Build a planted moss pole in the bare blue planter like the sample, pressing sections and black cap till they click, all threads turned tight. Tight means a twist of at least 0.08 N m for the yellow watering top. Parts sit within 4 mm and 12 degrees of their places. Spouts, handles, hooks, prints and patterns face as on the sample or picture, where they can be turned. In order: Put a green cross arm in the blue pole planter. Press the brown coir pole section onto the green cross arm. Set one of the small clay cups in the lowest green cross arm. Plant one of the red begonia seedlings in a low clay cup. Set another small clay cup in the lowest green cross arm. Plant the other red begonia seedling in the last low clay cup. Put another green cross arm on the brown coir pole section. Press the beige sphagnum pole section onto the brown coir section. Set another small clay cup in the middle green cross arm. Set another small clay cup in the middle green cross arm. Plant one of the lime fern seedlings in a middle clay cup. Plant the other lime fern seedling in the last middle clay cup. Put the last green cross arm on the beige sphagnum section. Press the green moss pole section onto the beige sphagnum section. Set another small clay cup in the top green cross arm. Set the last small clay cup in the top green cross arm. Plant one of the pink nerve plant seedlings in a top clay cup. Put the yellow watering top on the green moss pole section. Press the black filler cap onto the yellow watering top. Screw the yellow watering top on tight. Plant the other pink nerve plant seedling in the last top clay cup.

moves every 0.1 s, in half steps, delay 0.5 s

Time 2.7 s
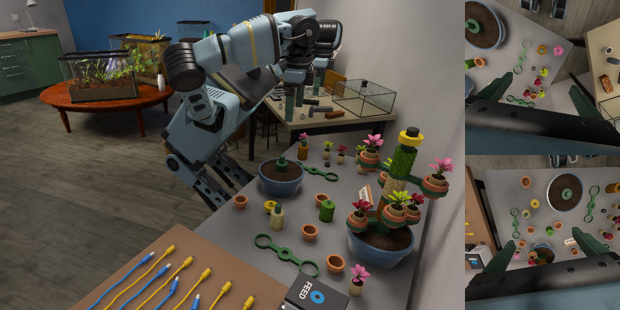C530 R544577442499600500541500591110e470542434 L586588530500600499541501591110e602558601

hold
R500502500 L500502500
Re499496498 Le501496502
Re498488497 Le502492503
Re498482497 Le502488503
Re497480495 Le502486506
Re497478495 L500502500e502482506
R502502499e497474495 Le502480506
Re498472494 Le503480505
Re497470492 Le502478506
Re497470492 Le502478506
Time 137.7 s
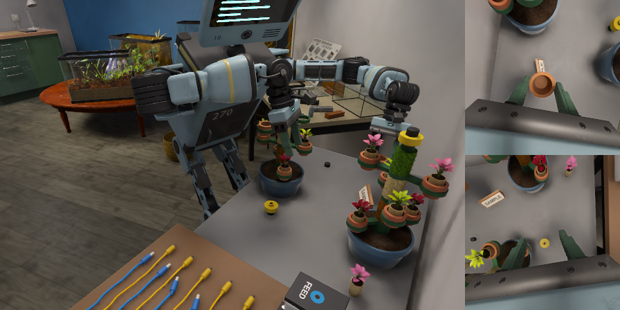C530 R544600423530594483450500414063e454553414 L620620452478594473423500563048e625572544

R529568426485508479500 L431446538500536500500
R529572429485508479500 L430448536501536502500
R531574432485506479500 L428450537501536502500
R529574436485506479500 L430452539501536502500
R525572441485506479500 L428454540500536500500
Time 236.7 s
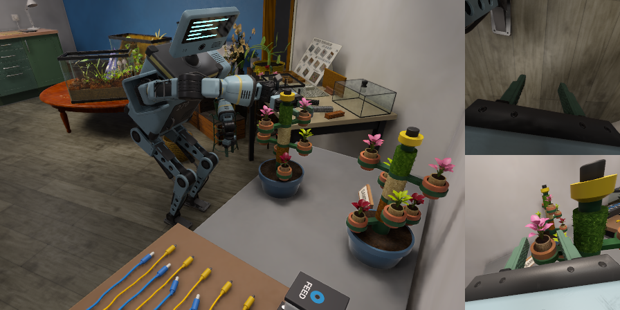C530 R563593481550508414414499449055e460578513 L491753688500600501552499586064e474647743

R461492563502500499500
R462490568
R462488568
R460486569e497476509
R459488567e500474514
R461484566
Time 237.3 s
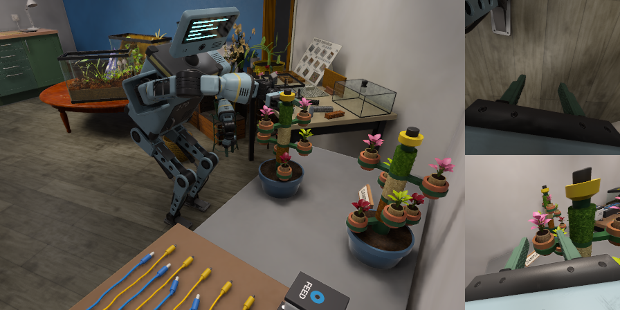C530 R558592489551508414414499449055e458575512 L491753688500600501552499586064e474647743

R464484564
R470486555
R477490540
R488494521
hold
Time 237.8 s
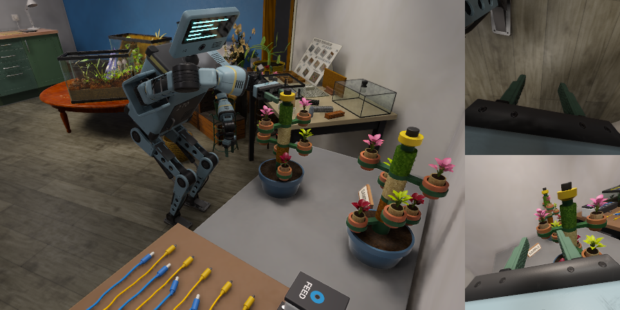C530 R548590505551508414414500449055e457569513 L491753688500600501552499586064e474647743

R500500500
hold
hold
hold
hold
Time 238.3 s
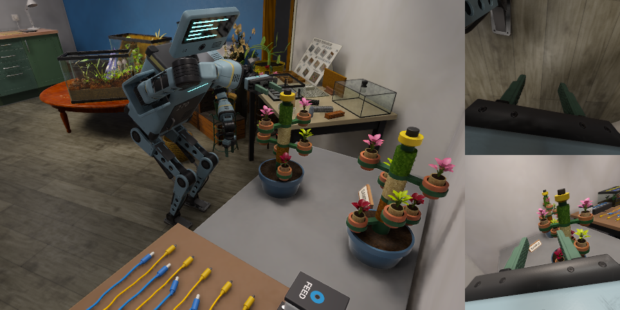C530 R540586520551508414414499449055e457565516 L491753688500600501552499586064e474647743

hold
hold
hold
hold
hold
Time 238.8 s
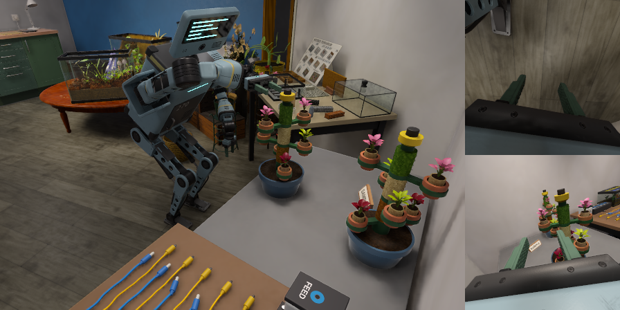C530 R540586520551508414414499449055e457565516 L491753688500600501552499586064e474647743

hold
hold
hold
hold
hold
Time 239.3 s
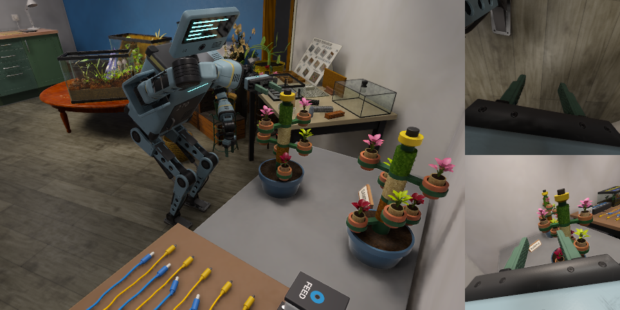C530 R540586520551508414414499449055e457565516 L491753688500600501552499586064e474647743

done
